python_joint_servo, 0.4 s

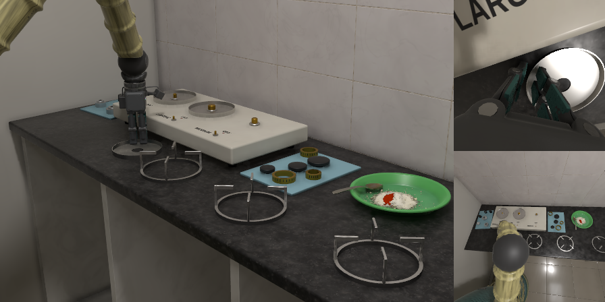R joints 143 17 17 114 -39 -39 79, 672 -194 21, -1 0 -100, -69 -73 0, 21. Torso joints 536. Base. Camera -443 -1576 597, 69 64 -34, 67 -74 -2
arm.servo_j([2.491, 0.299, 0.288, 1.995, -0.685, -0.679, 1.387])
arm.gripper.move(0.021)
torso.move(0.536)
base.move(0.000, 0.000, 0.000)

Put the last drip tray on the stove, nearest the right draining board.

arm.servo_j([2.490, 0.298, 0.287, 1.995, -0.686, -0.677, 1.387])
arm.gripper.move(0.000)
